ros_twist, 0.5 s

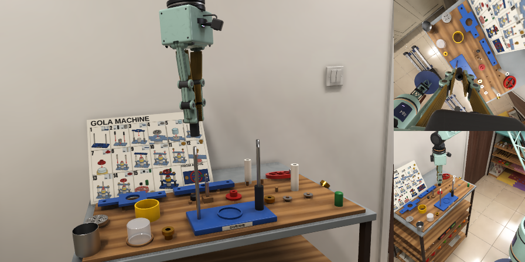R 809 -29 1186, 0 -1 -100, 61 -79 1, 22. Base. Camera 144 268 1270, 90 -41 -18, -42 -90 -6

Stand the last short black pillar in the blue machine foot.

twist: {linear: {x: 0.000, y: 0.035, z: -0.033}, angular: {x: 0.00, y: 0.00, z: 0.00}}
gripper: {position: 0.013}
cmd_vel: {linear: {x: 0.000, y: 0.000}, angular: {z: 0.000}}
